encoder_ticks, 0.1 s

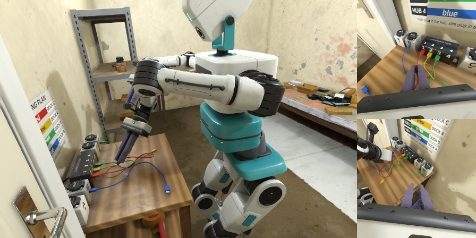R joints 100 92 -94 118 -70 53 -26, 461 -301 181, 48 52 -71, 74 -68 0, 19. L joints 104 -14 -122 86 76 -94 -39, 499 25 67, 54 51 -67, 68 -74 -1, 11. Torso joints 311. Base. Camera 347 692 511, -13 -90 -41, -98 17 -7
3187,3091,975,3395,1255,2654,1755,19,3232,1889,661,3024,2915,984,1608,11,311,0,0,2048

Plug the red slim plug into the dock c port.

3186,3091,974,3395,1255,2653,1754,19,3202,1886,692,3011,2830,1000,1533,0,312,0,0,2048
